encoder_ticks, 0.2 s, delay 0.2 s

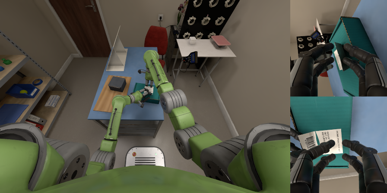R joints -17 29 53 18 43 -125 71, 618 -36 954, 0 0 -100, 98 -18 0, 14, tips 18 -15 147, 18 15 146, -18 15 146, -18 -15 147. L joints -7 -28 45 87 66 -72 -33, 521 -20 944, 53 -71 -47, -28 37 -88, 20, tips 18 18 147, 18 -18 146, -18 -18 147, -18 19 147. Torso joints 736. Base. Head 0 57. Camera 103 1 1569, 54 0 -84, 0 -100 0
1857,2375,2655,2258,2543,630,2854,14,18,-15,147,18,15,146,-18,15,146,-18,-15,147,1963,1727,2562,3038,2804,1234,1673,20,18,18,147,18,-18,146,-18,-18,147,-18,19,147,736,0,0,2048,2049,2699

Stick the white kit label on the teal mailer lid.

1848,2340,2640,2278,2518,672,2838,14,18,-15,146,18,15,146,-18,15,146,-18,-15,147,1963,1727,2562,3037,2804,1234,1673,20,18,19,147,18,-18,147,-18,-18,147,-18,18,147,736,0,0,2048,2049,2699
